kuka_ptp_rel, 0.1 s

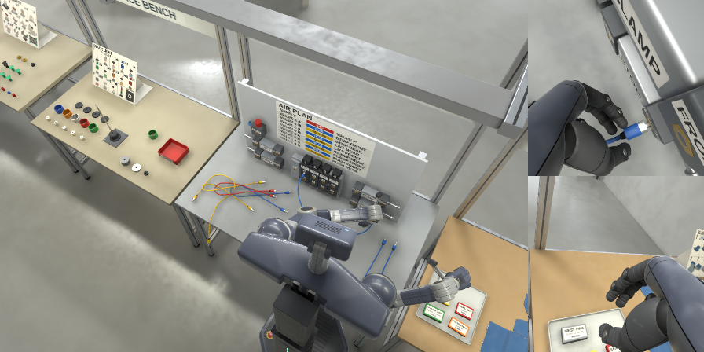R joints 29 23 26 121 17 -96 -7, 407 -454 1101, 32 8 -94, 77 -60 21, 27, tips 15 26 125, 23 68 125, 6 68 125, -10 40 66, -21 39 60. L joints -10 54 -58 54 26 -87 154, 569 -62 918, 33 -48 -81, -1 -86 50, 16, tips 15 -32 124, 24 -63 125, 6 -63 125, -10 -40 63, -22 -40 57. Torso joints 690. Base. Camera -425 -165 2748, 43 33 -84, 54 -84 -6

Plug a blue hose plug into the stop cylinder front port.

R: GRIP(27.0)
L: PTP_REL {A1 0.11, A2 -0.59, A3 -0.29, A4 0.62, A5 -1.23, A6 0.43, A7 1.72}
L: GRIP(25.2)
L: SET_index({index_x 0.2, index_y 1.1, index_z 0.0})
L: SET_little({little_x 0.0, little_y 0.1, little_z 1.7})
